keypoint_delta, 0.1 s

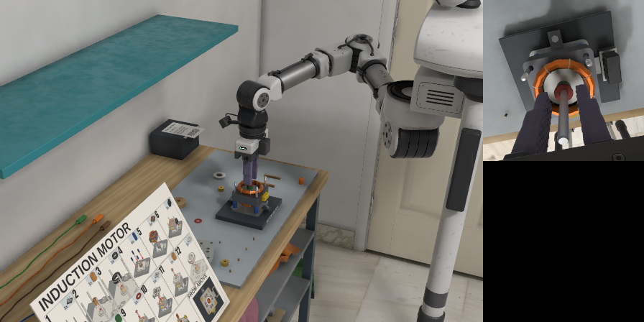R 41 799 1464, -1 100 0, 39 1 92, 26. Base. Camera 1733, 1 46 89, 100 -2 0

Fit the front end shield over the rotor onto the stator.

R500468500500500500500500500 B500500500
